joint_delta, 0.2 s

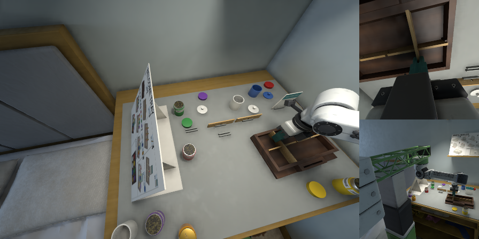R joints 96 90 -119 128 72 -68 -148, 625 -277 58, 0 0 -100, -6 100 0, 4. Torso joints 435. Base. Head -12 58. Camera 510 181 541, 52 -11 -85, -21 -98 0

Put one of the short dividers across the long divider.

R497493492495490503497514 B500500500
